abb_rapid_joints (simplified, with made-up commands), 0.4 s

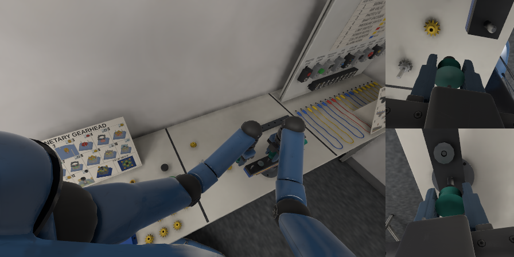R joints -2 31 73 0 -104 -131, 616 -202 176, 0 0 -100, 74 68 0, 36. L joints -30 32 71 0 -102 -18, 547 -56 172, 0 0 -100, -74 -67 0, 36. Torso joints 838. Base. Camera 102 23 908, 59 20 -78, 32 -95 0
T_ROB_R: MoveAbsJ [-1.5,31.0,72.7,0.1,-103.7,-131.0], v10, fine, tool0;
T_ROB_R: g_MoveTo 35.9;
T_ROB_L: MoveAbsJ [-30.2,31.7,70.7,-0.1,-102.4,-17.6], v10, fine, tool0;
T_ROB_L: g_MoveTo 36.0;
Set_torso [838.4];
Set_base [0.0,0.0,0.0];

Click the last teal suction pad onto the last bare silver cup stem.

T_ROB_R: MoveAbsJ [-1.4,31.3,70.8,0.0,-102.5,-131.2], v30, fine, tool0;
T_ROB_R: g_MoveTo 24.9;
T_ROB_L: g_MoveTo 24.9;
Set_base [0.0,0.2,0.0];
